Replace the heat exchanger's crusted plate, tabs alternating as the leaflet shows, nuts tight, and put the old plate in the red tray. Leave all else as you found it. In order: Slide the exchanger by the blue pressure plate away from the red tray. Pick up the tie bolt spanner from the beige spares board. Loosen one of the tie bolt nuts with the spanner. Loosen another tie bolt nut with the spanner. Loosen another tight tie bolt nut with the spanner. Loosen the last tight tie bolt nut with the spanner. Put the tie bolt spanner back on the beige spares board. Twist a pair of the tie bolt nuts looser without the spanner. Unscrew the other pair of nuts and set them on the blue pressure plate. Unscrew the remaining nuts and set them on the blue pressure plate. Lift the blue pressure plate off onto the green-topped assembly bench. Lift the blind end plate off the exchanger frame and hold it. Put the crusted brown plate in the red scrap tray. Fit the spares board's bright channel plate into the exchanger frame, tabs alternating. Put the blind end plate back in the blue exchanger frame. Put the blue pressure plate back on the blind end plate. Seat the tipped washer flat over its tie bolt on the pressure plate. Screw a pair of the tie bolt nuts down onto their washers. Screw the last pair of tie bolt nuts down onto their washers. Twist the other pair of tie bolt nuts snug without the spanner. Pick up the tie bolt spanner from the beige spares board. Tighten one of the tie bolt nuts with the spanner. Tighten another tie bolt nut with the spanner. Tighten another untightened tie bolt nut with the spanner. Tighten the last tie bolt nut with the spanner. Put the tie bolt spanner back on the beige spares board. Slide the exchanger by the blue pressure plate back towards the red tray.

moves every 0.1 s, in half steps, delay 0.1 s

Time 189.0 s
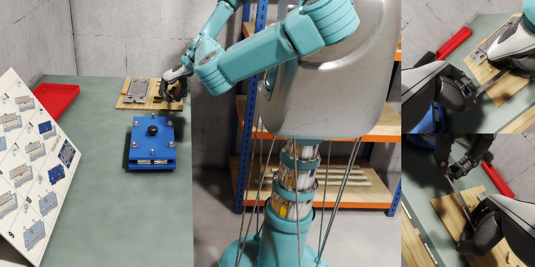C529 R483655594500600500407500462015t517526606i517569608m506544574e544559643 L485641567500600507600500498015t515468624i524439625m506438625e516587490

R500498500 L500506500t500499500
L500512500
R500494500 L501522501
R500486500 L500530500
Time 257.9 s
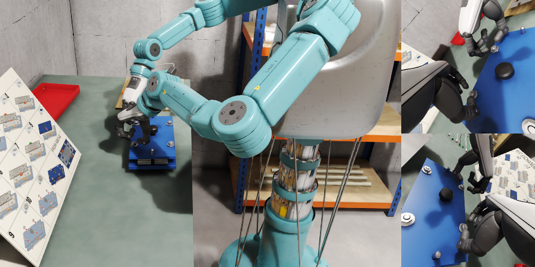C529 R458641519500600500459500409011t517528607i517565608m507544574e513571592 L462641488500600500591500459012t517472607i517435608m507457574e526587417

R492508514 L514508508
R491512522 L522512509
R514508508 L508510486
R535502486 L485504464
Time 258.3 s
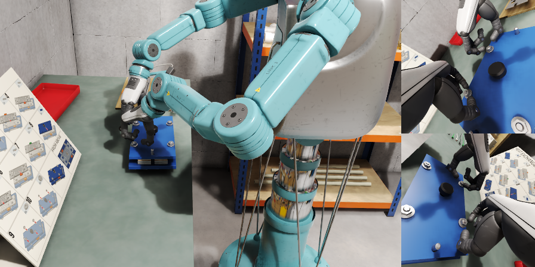C529 R458643522500600500459500409012t517528607i517566609m507544574e514572593 L465642488500600500591501459012t517472607i517433608m507457574e527588417

R524500468i500499499 L467502471i500501499
R497502465 L468500502
R467500485 L487498534
R457500514 L511500544e487508523
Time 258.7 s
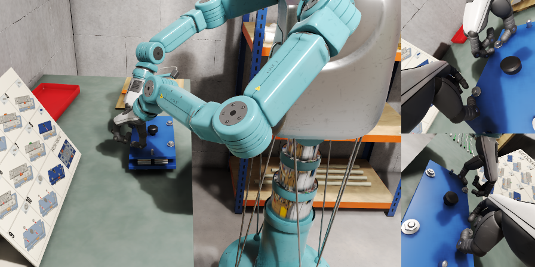C529 R459643516500600500459500409012t519527607i517565608m507544574e513572589 L459643487500600500591500459012t517473607i517434608m507456574e525588419

R473500535 L532500524
R494502541 L531502496
R530502515t498501499 L512502467
R543498486e499488524 L489498456
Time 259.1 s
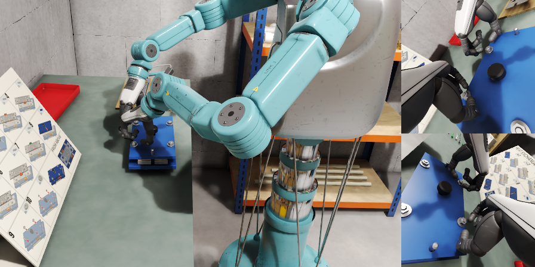C529 R458643522500600500459500409012t517528607i517566608m507544574e514572593 L464643488499600500591500459012t517472607i517434608m507456574e527588417

R526500467 L469500474
R496502466 L466502504
R466500487 L486500536
R457500514 L511500544
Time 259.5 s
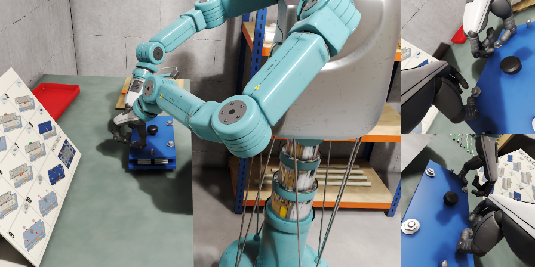C529 R459643517500600500459501409012t519527607i517566608m507544574e513572589 L459643487500600500591500459012t517473607i517434608m507456574e525587418

R473498532 L532498524
R502500532 L531502496
R533500515 L513500466
R545498487 L489498456
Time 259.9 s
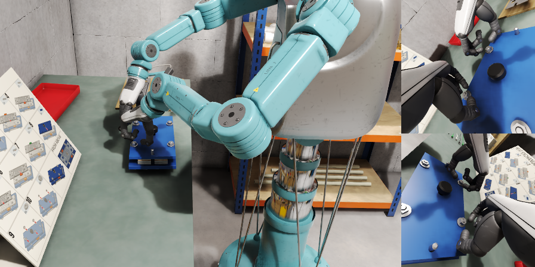C529 R458643522499600500459500409012t517528606i517566608m507544574e514572593 L464643488499600500591501459012t517472607i517433608m507456574e527588417

R526500467 L469500474
R495502468 L466502504
R466500487 L487500537
R457500514 L513500545
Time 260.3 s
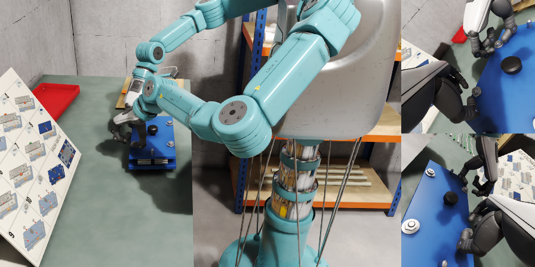C529 R459643517500600500459500409012t519527607i517566608m507544574e513572589 L459643487500600500591500459012t517473607i517434608m507456574e525588419

R473498532t498501500 L532498524
R500502533t497502499e501494531 L532504495t501499500
R532502513e503490541 L512502464e513484468
R545498487e501490525 L487498458
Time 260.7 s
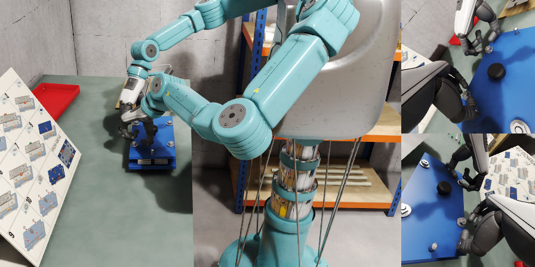C529 R458643522500600500459500409011t517528606i517566608m507544574e513572593 L465643489500600500591501459012t517472607i517433608m507456574e527588417

R526500469e498496493 L467500471
R496502466e495502468 L465500503
R467500485e494506459 L487500534
R457500514 L514500543
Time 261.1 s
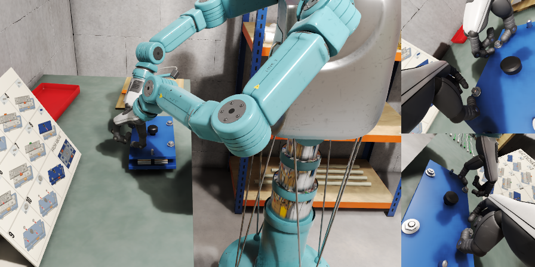C529 R459643516501600500459500409012t519528606i517566608m507544574e513572589 L459643487500600500591500459012t516473607i517434608m507456574e524587418

R473500535t498501500 L533500526
R494500538t494502499 L531502496
R532502513t499501500 L510500466
R543498486 L489500456
